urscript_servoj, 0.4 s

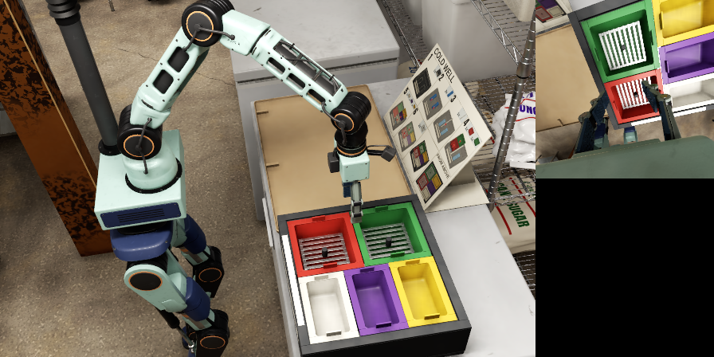R joints 2 32 -30 93 18 59 -38, 511 -212 227, 2 0 -100, 0 -100 0, 74. Torso joints 431. Base. Camera 290 -1151 1316, 2 70 -72, 99 -12 -9
servoj([0.0416, 0.5592, -0.5184, 1.6210, 0.3194, 1.0270, -0.6573])
rq_move(119)
set_torso([0.431])
set_base([0.000, 0.000, 0.0000])

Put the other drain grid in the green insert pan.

servoj([-0.0409, 0.2661, -0.5800, 1.9766, 0.1794, 0.9408, -0.6302])
rq_move(6)
